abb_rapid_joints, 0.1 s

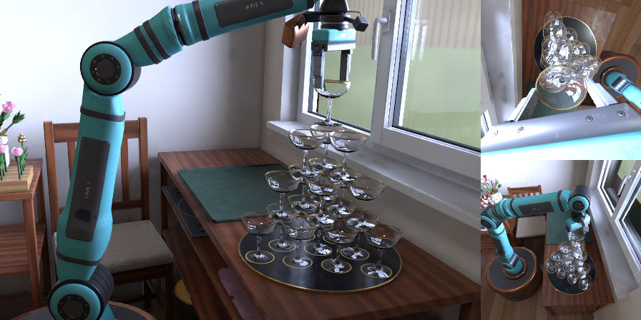R joints -18 5 68 2 105 -131, 648 199 1207, 2 5 -100, -51 -86 -5, 89. Base. Camera 743 -934 1295, -26 93 -25, 96 28 3
MoveAbsJ [-17.9,5.1,67.7,2.4,105.0,-130.9], vmax, fine, tool0;
g_MoveTo 89.0;
Set_base [0.0,0.0,0.0];

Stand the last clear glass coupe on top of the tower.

MoveAbsJ [-17.5,4.0,70.0,3.5,102.1,-131.3], vmax, fine, tool0;
g_MoveTo 83.1;
